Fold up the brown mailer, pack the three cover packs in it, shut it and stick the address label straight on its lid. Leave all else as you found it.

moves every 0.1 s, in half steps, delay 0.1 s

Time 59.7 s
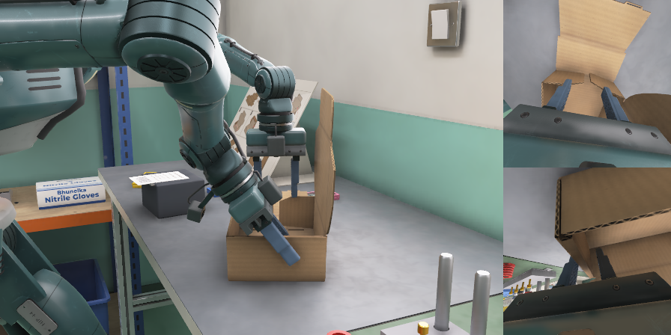C513 R516584442560580499502500600029e483500379 L512575503501600500600499498057e469500560

R502540497 L483486509499496502500
R500532496e502514505 L480458516499490502493
R498524495e501508503 L490450526498478499500
L497470537497468501493
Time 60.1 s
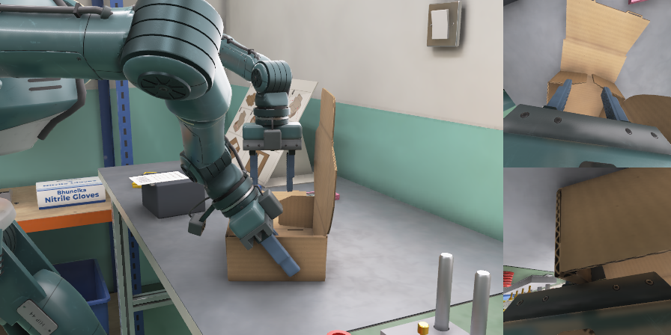C513 R517589442560580499503499600013e483503380 L509571505500600499600500501052e467499563

R500522496 L501486544496462503500
R501520494497500496500 L503492545496462503494
L504496546497462501500
L504498546497462501493
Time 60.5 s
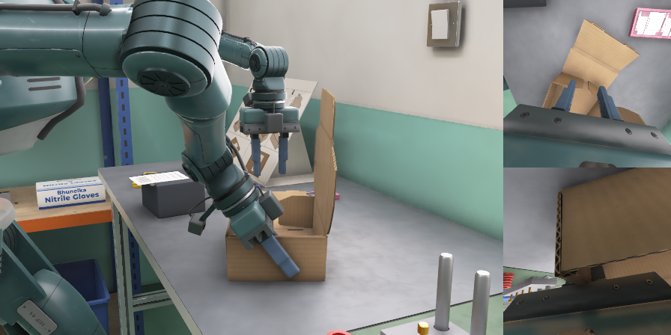C513 R516589442559581499503499600013e483503379 L509566513500600497596501527039e461497570

L504502546495462502500e471498523
L506506547494462503493
L504510546495462504500
L505514544498462503493
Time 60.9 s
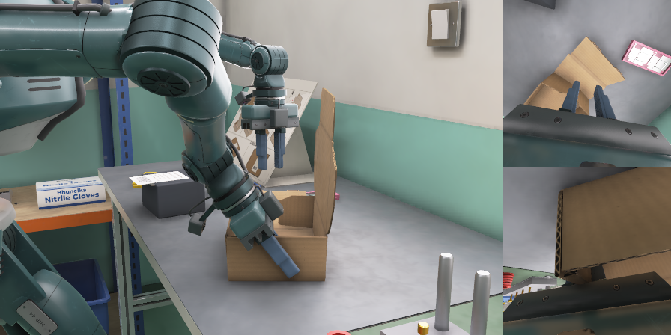C513 R516589441558581499503499600013e483503379 L509566523500600493585504553025e455497575

L505516544496462503500
L504518543495462504494
L504520543495462504500
L504522541497462505496
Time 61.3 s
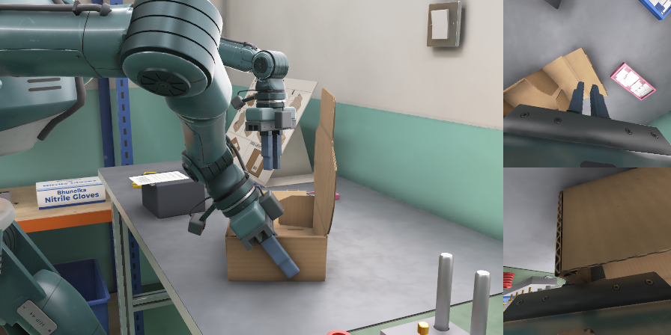C513 R516589441558581499503499600013e483503379 L510569532500600490567507574011e450499578

L505526540497462505500
L505528537495464504495
L503534531495464504500e492506507
L503538523497462505500e496504503
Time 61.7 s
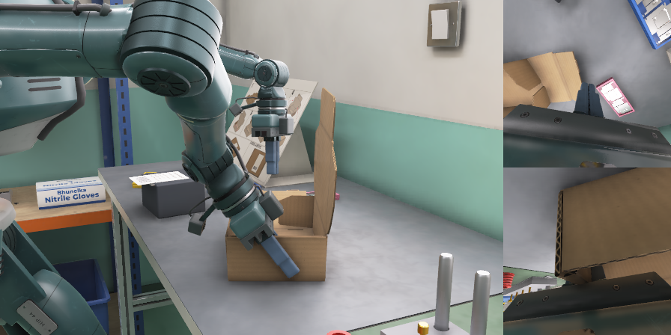C513 R516589441558581499503499600013e483503379 L511574541500599487543512589000e447502580

L502544513497462505500
L503548504496464507500
L502552497497466505500
L501554489497472505500
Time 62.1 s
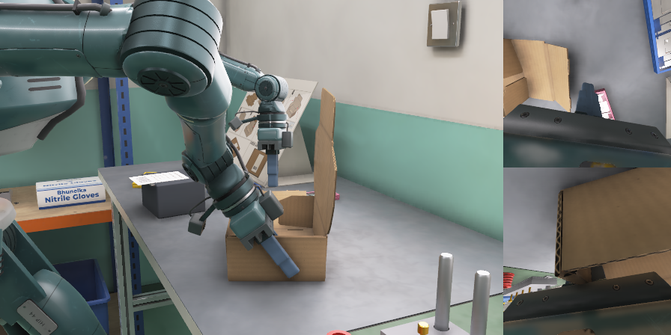C513 R516589442558581499503499600013e483503379 L511583544500599484516516597000e447504580

L500536470496484503500
L501514453496494500500
L500500443494500499500
L500496443491500500500e514498492
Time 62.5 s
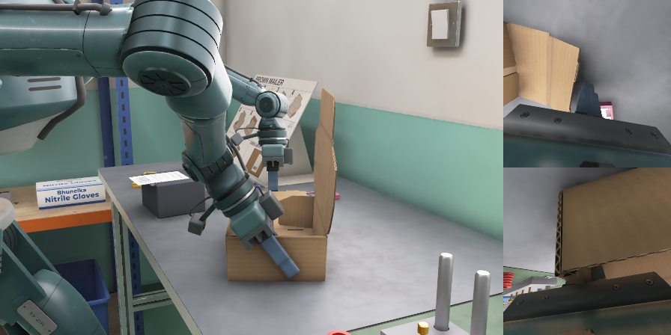C513 R516589442558581499503499600013e483503379 L511590538500598482502518598000e450507578

L502484446490500497500e510492494
L505472455490498492500
L505460466494498490500
L506454473497498489500
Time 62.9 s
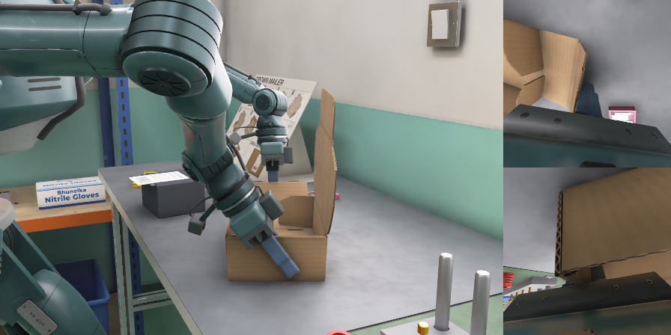C513 R516589442558581499503499600013e483503380 L511586527503597475502525597000e451506577

L508450473499496486500
L510452469500496484512
L510456465498496483500
L511464460499496481519
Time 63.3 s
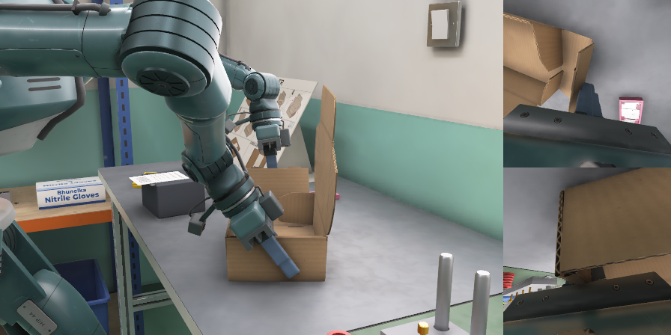C513 R516589441558581499503499600013e483503379 L512576522513596475503525597002e449503579

L511470456508496482500
L510476453516496484511
L511486451520496484500e544480470
L510494453523498483510
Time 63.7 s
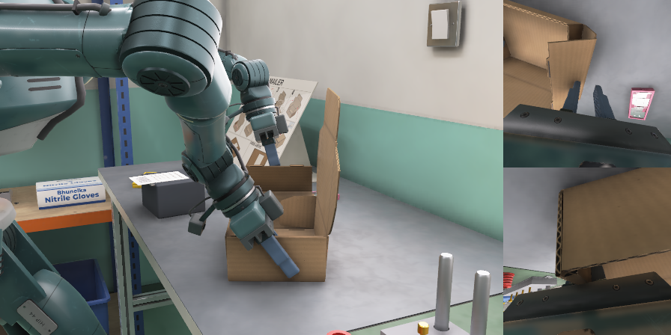C513 R516589441558581499503499600013e483503379 L514569513526594481503519598030e451500577

L509500455524498481500
L510506457522498480512
L510516462513498480500
L510528469504500480500
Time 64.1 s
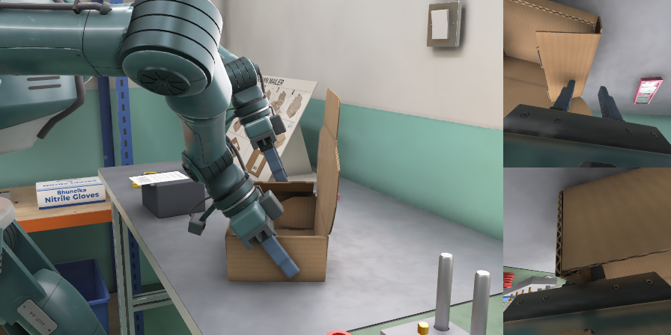C513 R516589441558581499503499600013e483503380 L515568503540592497503502600048e462498569

L509542480500500479500
L509552491499500481496
L511558501499500481500e502536497
L510556508500500484500
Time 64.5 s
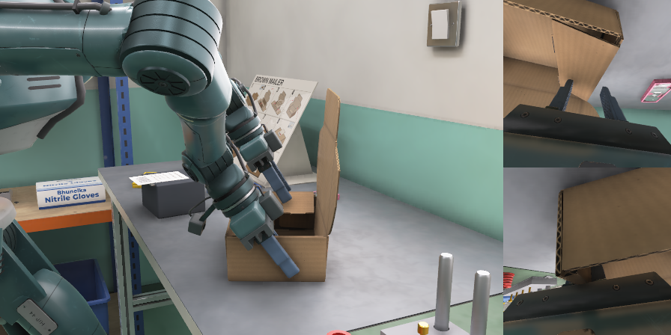C513 R516589441558581499503499600013e483503380 L517575499554584499502500600051e465504565

L506540510500500491500
hold
hold
hold
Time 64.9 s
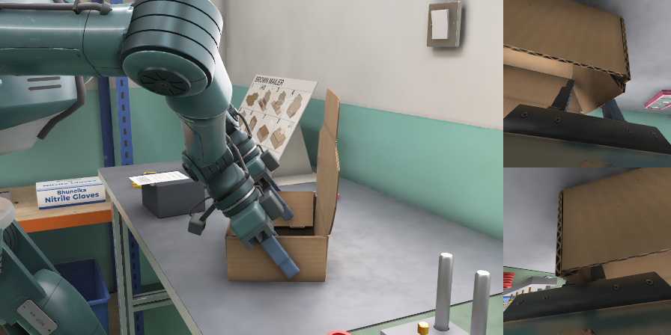C513 R516589441558581499503499600013e483503380 L518583499561580498503501600048e465509565

hold
hold
L502504505502500501485
L502506508502500501471
L503510511
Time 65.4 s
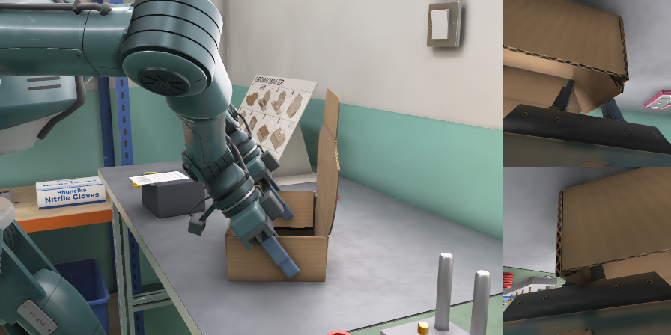C513 R516589441558581499503499600013e483503380 L518583500560580498503500600042e465509565

L502510513502498501470
L504512518
L504512518503498499500
L503510511
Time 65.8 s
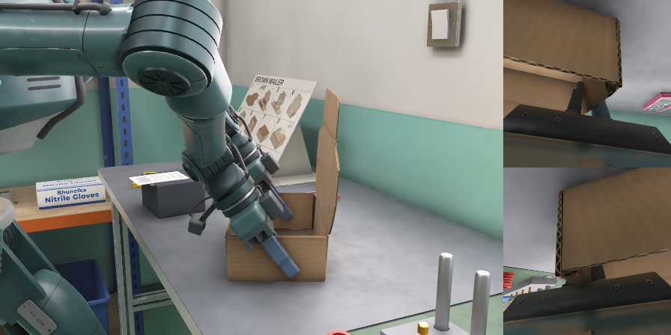C513 R516589442558581499503500600013e483503380 L518585501560580498503501600013e464510566

L503510506
L503524506
L503538506
L502552505
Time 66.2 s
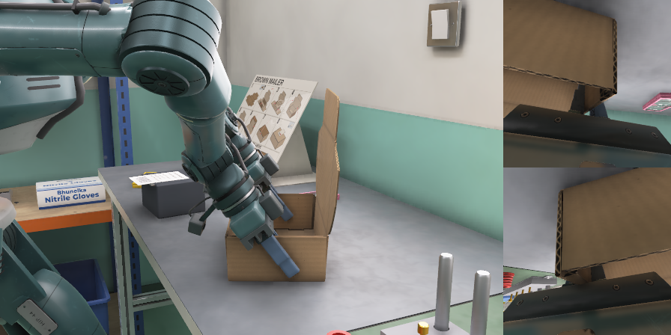C513 R516589441559581499503499600013e483503380 L518586501561579498503500600010e464510566

L500556504e506522490
L500554504
hold
hold
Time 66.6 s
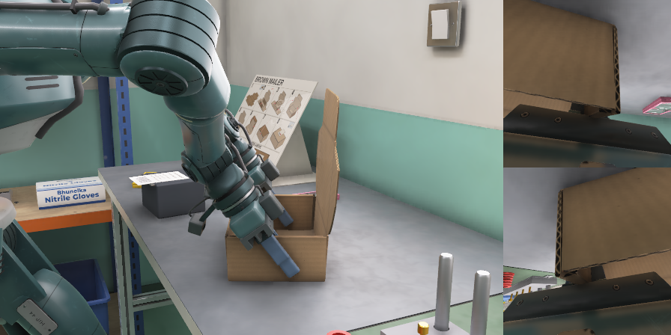C513 R516589441559581499503499600013e483503380 L518588501560580499503500600010e465511565

L503546504499500497503
R502520497 L503542504
L504540505
hold
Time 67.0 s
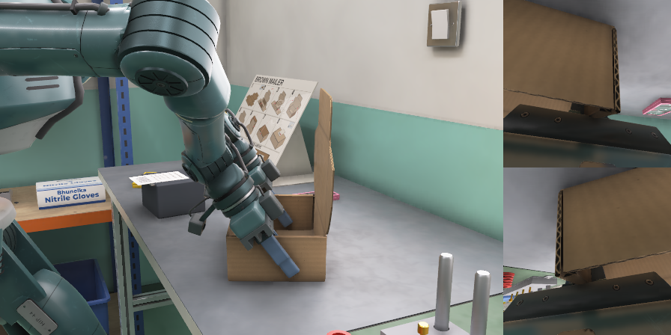C513 R516589441559581499503500600013e483503380 L518588501559581499502500600009e465511565

L504538505
L504538505500500496500
hold
hold
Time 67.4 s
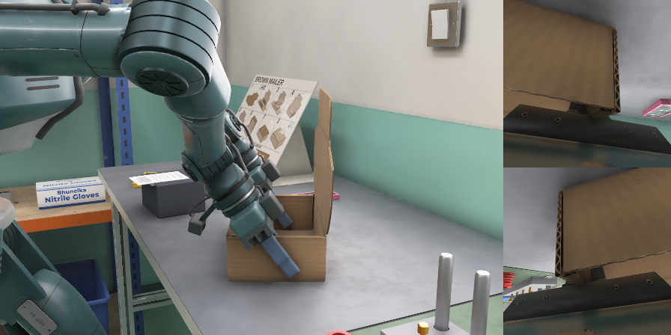C513 R516589441559581499503499600013e483503380 L518589501558582498503500600013e465511565

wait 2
R502504497498500495513 L504508505502500492513
R503484499498500495523 L505480503502500492523
R502458501 L507450499500500491500e495476509
R500438504500498496500 L505434496
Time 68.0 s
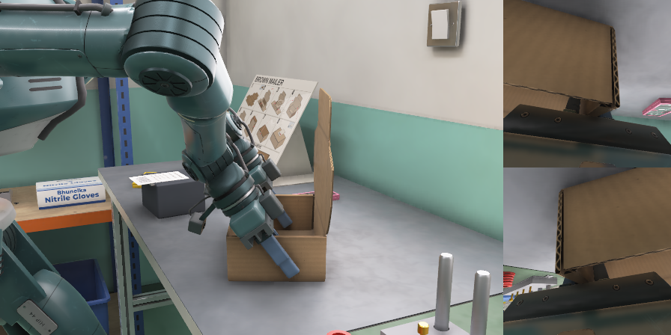C513 R516588441559581498503500600023e483503379 L518587501558582499503500600024e465511566

R501458503 L500456496
R502486501
hold
hold
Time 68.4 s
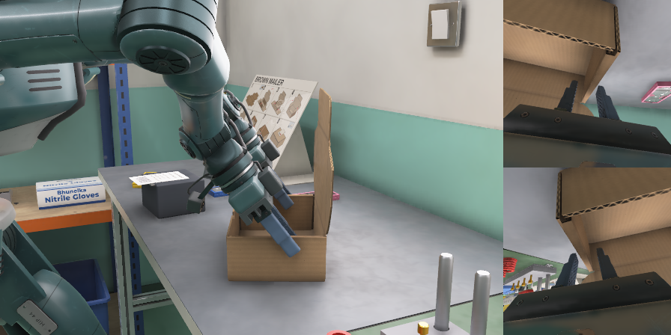C513 R517580442560580498503500600036e483497378 L518578501560580499503500600036e464506567

hold
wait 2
R499504502 L500504500
hold
R500502500 L500502500
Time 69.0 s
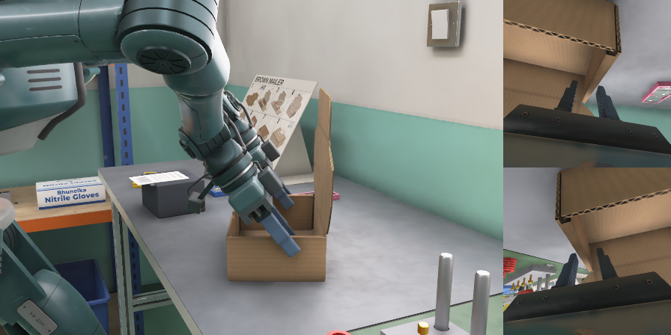C513 R516580442560580498503500600036e483498378 L518578501560580499503500600036e464506567

hold
hold
R488478500e498478499 L491478500
R479454500e496464495 L481454501
R475444500e493462492 L476444503
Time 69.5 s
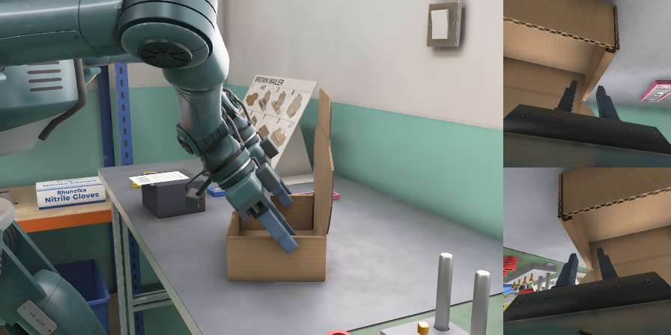C513 R515577442560580499503500600036e483496378 L517575501560580498503500600036e463505567

R475446495e492464486 L477448508500500500509
R462442479500500509500e482456463 L489462544
R447432459500498516500e469448441 L500474582500498500514
R439430450500498521500e458446431 L504486603498496503500
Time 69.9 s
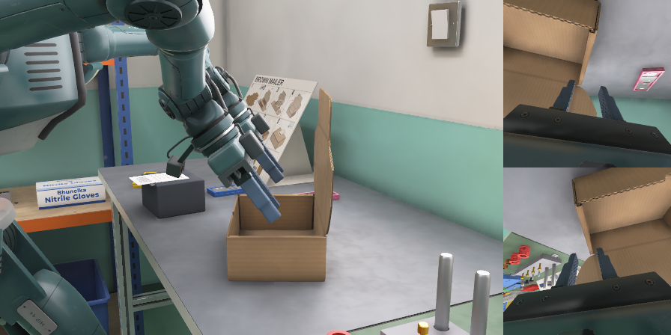C513 R508564439557582499502500600036e480487374 L514565507560580498503500600049e458500573

R438430447500498521500 L511492604498492508508
R438432447499498522500 L522504601497482519500
R439432445499498522500 L533518596493470528509
R439430445497498521500 L544530589491464532500
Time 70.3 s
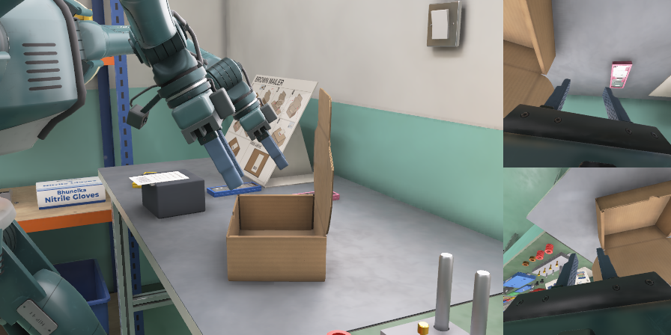C513 R494549428544590500501500600036e470477358 L517565529552585501493503600065e442499583

R438430447500498521500 L549540580494464531508
R438430447500500521500 L552546575497464530500e554500468
R441436449500500521500 L550546567498466529500e561500461
R463460468499498513500e456494469 L532528541499478518500e541502472
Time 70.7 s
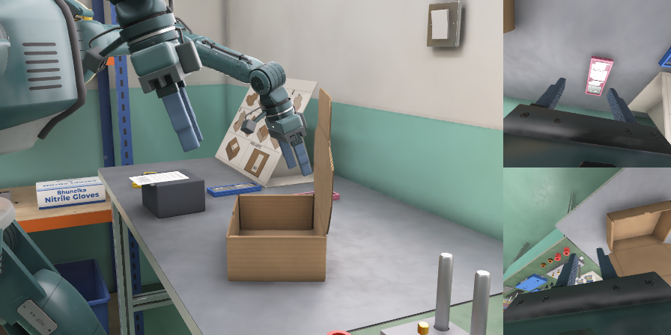C513 R481534417530595500500499600036e455472344 L528573545529595509466502594078e449499579

L512510516
R498500499
R500502500
L500502500
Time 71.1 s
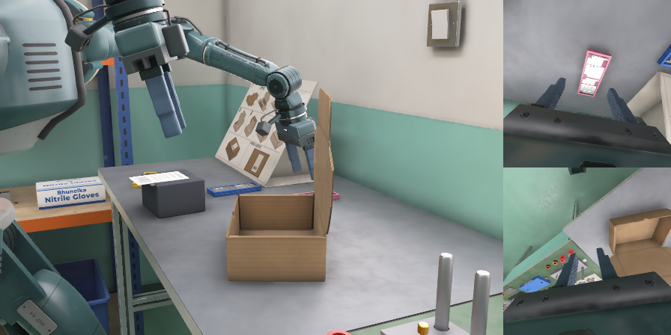C513 R478530414526596501499500600036e449471340 L530576549524597510460500592078e455499575

L501518510
L505536519
L507548520
L508548514
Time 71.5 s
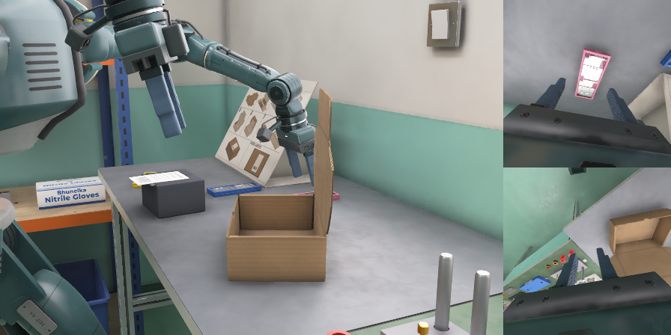C513 R478530414526596500500500600036e449471340 L531581552524597510460500592078e455501575

L510548510
L510544506
L507530504
hold
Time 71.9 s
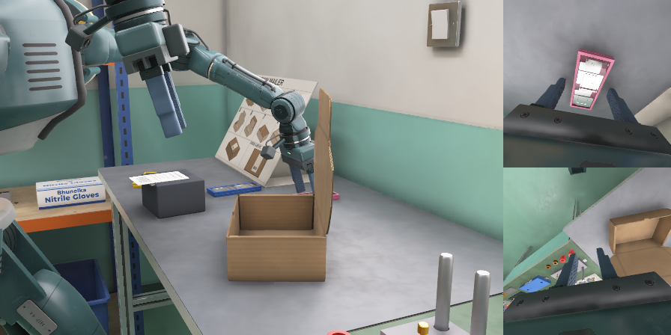C513 R478530414526596500500500600036e449471340 L533591553524597510460500592078e457505573

L500500500
L498498499500500500460
L500500500500500500460
L500500500500500500460
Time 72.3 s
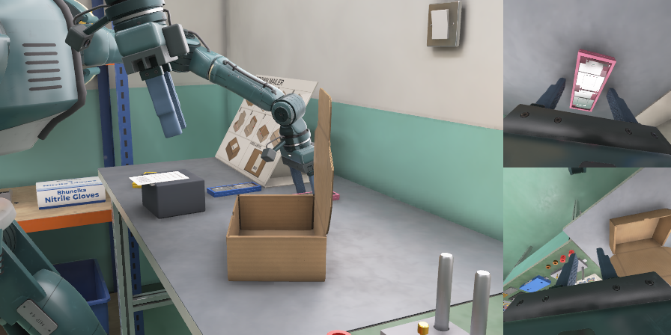C513 R478530414526596500500500600036e449471340 L533591554524597510460500592073e458506572

L500500500500500500468
hold
hold
hold
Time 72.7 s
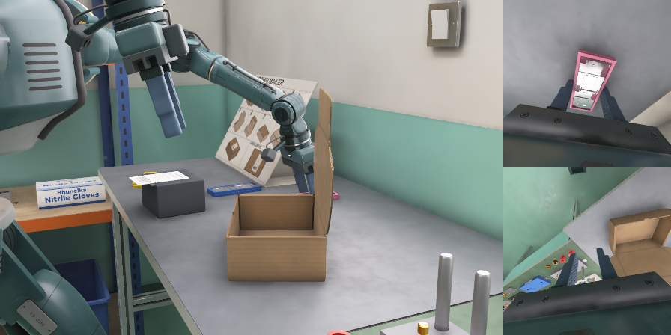C513 R478530414526596500500500600036e449471340 L533591554524597510460500592049e458506572

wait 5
L500498500
hold
hold
hold
L500470500
L496440495e489468512
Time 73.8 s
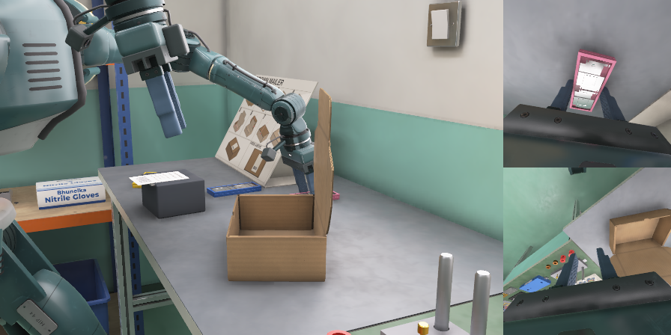C513 R478530414526596500500500600036e449471340 L533591554524597510460500592049e458506572

L471426470500506500500
L441430442500512500500
L427428430500516500500
L426428427499516502500
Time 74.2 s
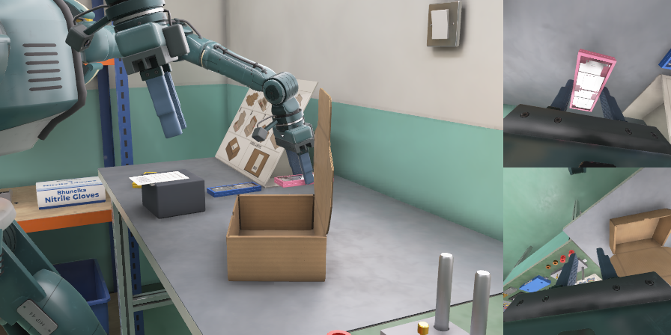C513 R478530414526596500500500600036e449471340 L527577547525596509464500593049e452499577

L427428425501516503500
L425430424501516503500
L425428424499516502500
L425428424499514502500e493470501
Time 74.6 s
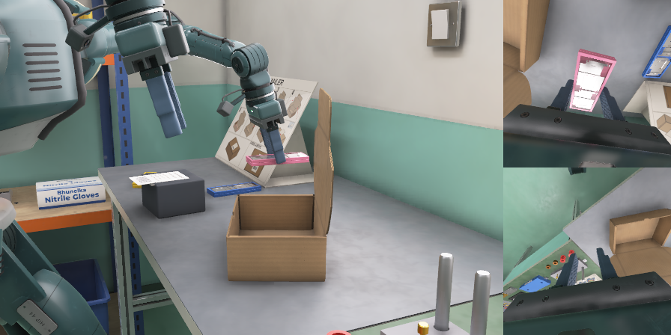C513 R478530414526596500500500600036e449471340 L511562532525597507476500597049e446495580

L427428425499514502500e500466496
L425430424499516502500e509468489
L425430424499516502500e512460486
L425428424500516500500
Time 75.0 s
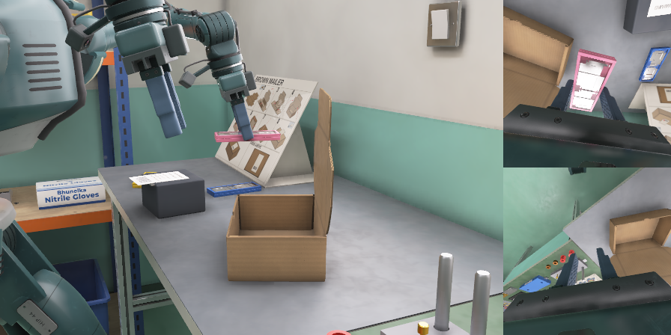C513 R478530414526596500500500600036e449472340 L495547516526597503487500599049e445488580

L425428424500516500500
L430434429499516502500
L455458454499510502500
hold
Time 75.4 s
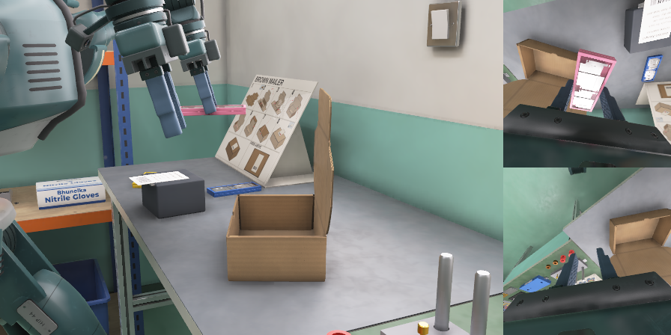C513 R478530414526596500500500600036e449472340 L480532501527596501498500600049e450478574

hold
hold
hold
L498500499
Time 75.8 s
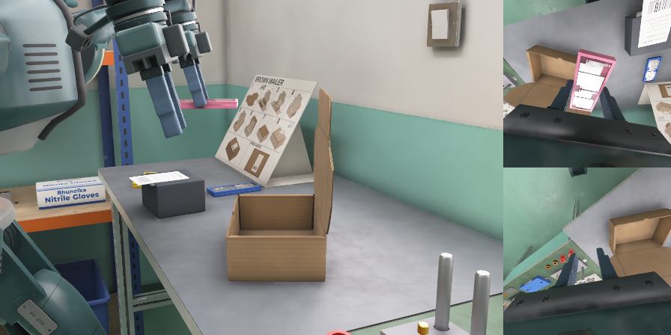C513 R478530414526596500500500600036e449472340 L477530499526597500500500600049e451477573

B498499504
B493495516
B487489532
L498498499 B481484548
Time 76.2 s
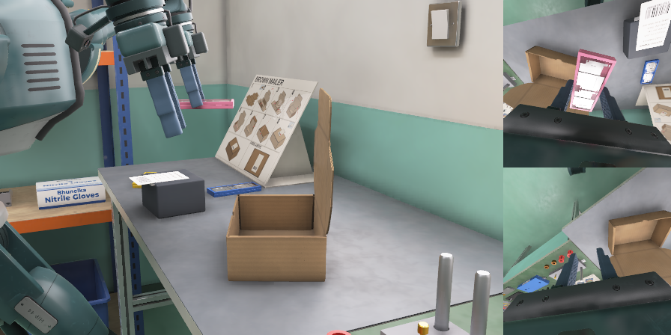C513 R477531416526597501496500600036e450472340 L474530500526597501497500600049e447477573

B477480559
B474477567
B474476569
B475477567
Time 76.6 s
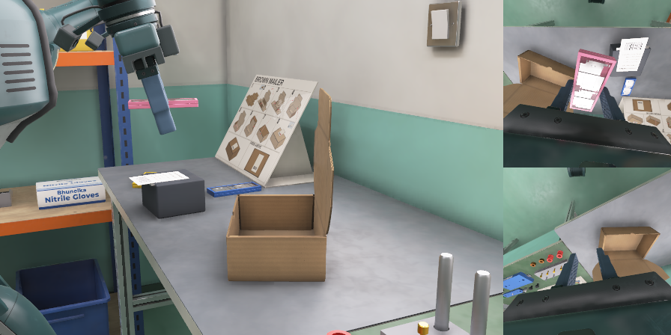C513 R473530422526597506479500598036e460472343 L455530505526597505479500598049e418477572

B477479560
B481483549
B487489534
B494495517
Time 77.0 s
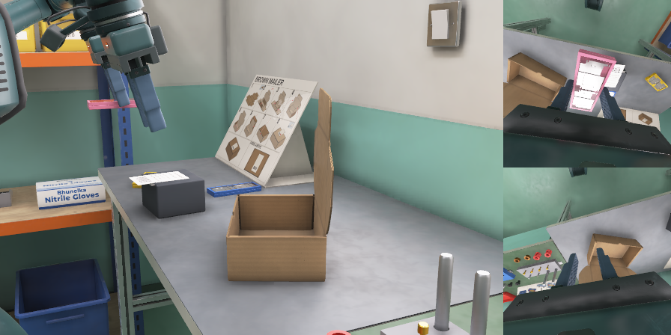C513 R469530426524596510463500593036e469472347 L437530505525596510463500593049e388477565

hold
hold
hold
hold
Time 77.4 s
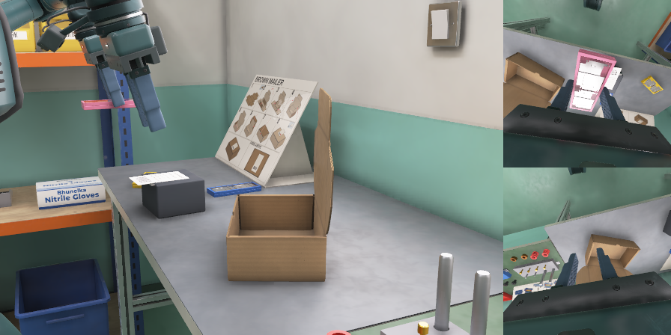C513 R469530427524596510461500592036e471472348 L436530505524597510461500592049e383477563

L542518478500508500500
L586538456500516500500
L605546446499520502500
L603544447500520500500
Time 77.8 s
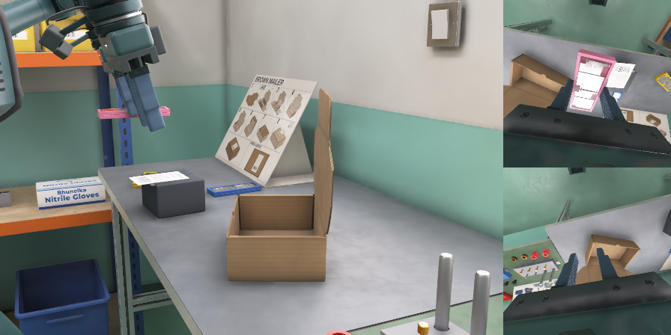C513 R469530427524596510461500592036e471471348 L447535500524597509468499595049e393476560

L602544449499520497500e592514450
L603546447499520497500e587520446
L604546448498520499500e581526444
L604544448498520499500
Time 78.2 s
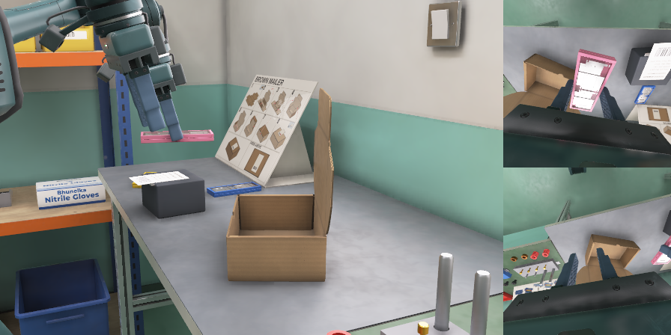C513 R469530427524596510461500592036e471472348 L469544488524597505482500598049e413480549

L604544448499520497500
L603544447499520497500
L603544447499520497500
L596540450499518497500
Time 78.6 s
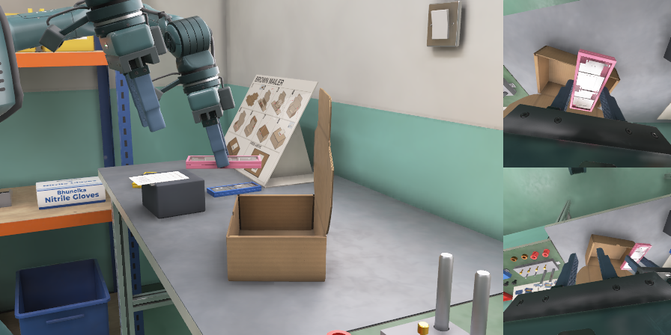C513 R469530427524596510461500592036e471471348 L491554477525597501497500600049e429488535

L560526469
L524508490501504498500
hold
hold
